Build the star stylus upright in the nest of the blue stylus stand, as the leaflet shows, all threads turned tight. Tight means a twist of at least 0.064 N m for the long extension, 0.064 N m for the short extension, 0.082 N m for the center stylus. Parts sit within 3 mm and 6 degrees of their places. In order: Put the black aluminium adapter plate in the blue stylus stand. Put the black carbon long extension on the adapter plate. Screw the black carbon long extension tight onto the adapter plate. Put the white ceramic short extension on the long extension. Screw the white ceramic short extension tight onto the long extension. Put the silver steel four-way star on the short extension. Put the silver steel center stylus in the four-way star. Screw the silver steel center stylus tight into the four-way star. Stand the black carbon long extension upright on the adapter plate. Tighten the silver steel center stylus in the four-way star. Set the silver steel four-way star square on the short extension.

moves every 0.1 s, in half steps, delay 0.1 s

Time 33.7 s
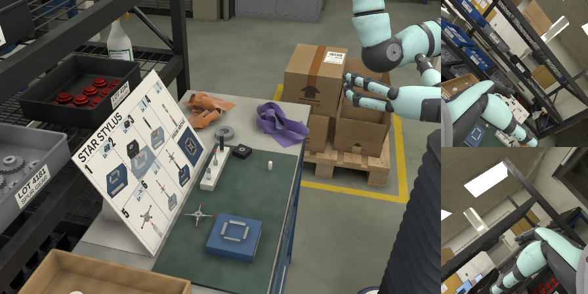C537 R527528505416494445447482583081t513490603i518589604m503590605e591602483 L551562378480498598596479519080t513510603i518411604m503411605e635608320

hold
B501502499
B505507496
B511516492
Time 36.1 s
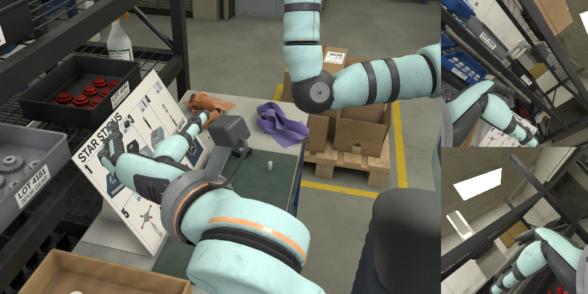C537 R488527476406494467469482593081t513490603i518589604m503590605e544602438 L481561346505499600598480495080t513510603i518411604m503411605e546607269

hold
hold
hold
hold
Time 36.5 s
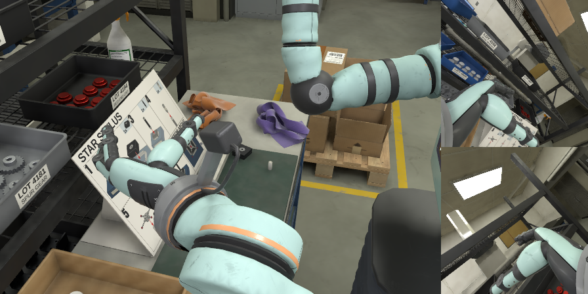C537 R486528475406495467469482593081t513490603i518589604m503590605e544602438 L479562345505498600598479495080t513510603i518411604m503411605e546607269

E500501
R503498503 E496516
E489544
L500498500 E481573
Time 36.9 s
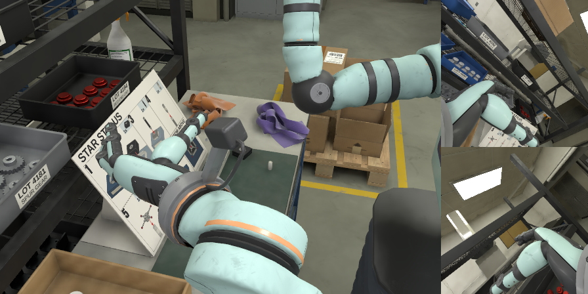C537 R487528475406495467469482593081t513490603i518589604m503590605e544602438 L480561345505498600598480495080t513510603i518411604m503411605e546607269

E477589
E478584
E485558
hold
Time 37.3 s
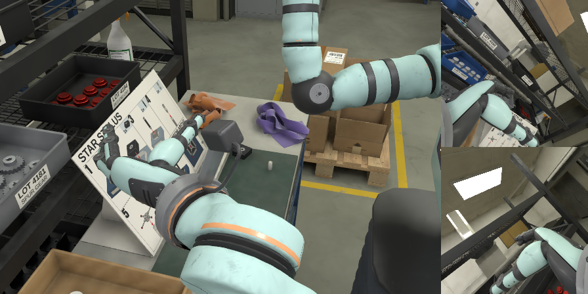C537 R487528475406495467469482593081t513490603i518589604m503590605e544602438 L479561345505498600598480495080t513510603i518411604m503411605e546607269

hold
hold
hold
hold
hold
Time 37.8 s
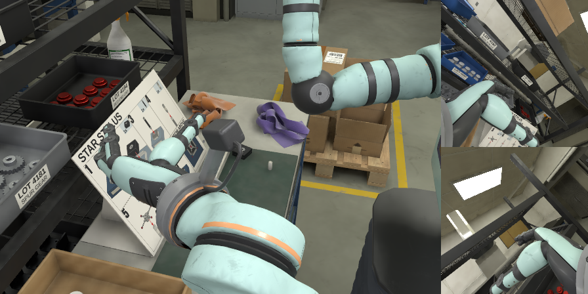C537 R487528475406495467469482593081t513490603i518589604m503590605e544602438 L479561345505498600598480495080t513510603i518411604m503411605e546607269

hold
Lm500503500
Li498500500m500520498
Li496500500m500543483
Li495500500m501548463
Lm502531462
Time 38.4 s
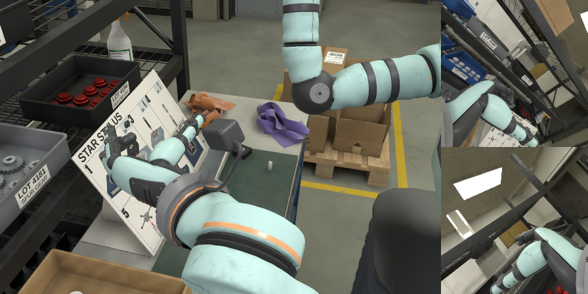C537 R487528475406495467469482593081t513490603i518589604m503590605e544602438 L479561345505498600598480495063t513510603i514411604m504458581e546607269

Lm502513475
hold
Lm500501495
hold
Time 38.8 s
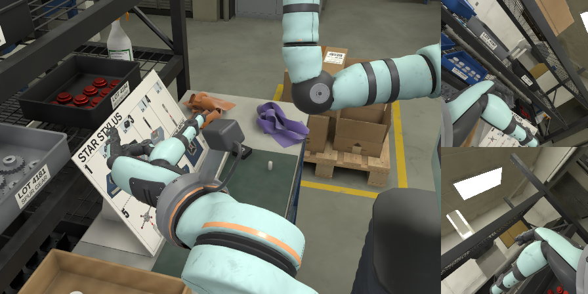C537 R487528475406495467469482593081t513490603i518589604m503590605e544602438 L479561345505498600598480495060t513510603i513413604m505464565e546607269

Rm500497500
Ri498500500m500480498
Ri496500500m500457483
Ri495500500m502452463
